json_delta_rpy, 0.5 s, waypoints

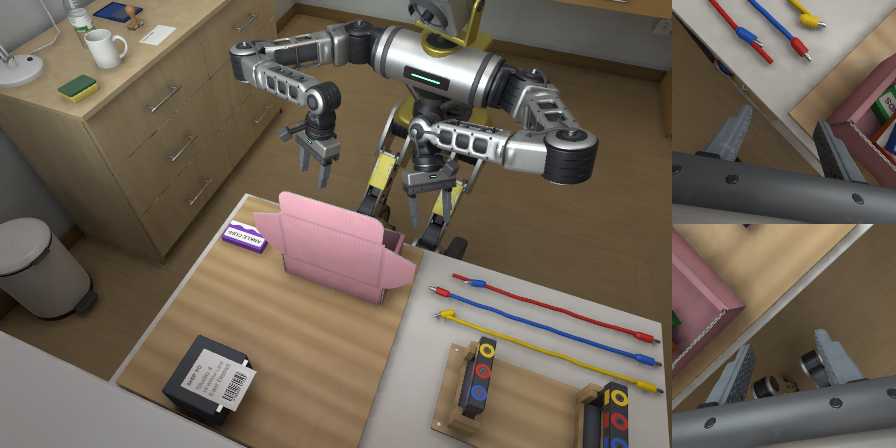R 396 -147 838, 18 -6 -98, -33 -94 0, 64. L 357 157 819, 39 39 -83, 70 -72 0, 66. Base. Camera 1007 308 1595, -53 -33 -78, -53 85 -1

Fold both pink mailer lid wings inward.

{"right": {"position": {"x": 56.6, "y": -1.3, "z": 50.1}, "rotation": {"roll": 6.2, "pitch": -2.9, "yaw": -16.1}, "grip": 0.53}, "left": {"position": {"x": 27.3, "y": 7.8, "z": 23.6}, "rotation": {"roll": 0.8, "pitch": 3.5, "yaw": -16.3}, "grip": 0.54}, "base": {"forward": 0.2, "left": -0.1, "turn_left": 0.0}}
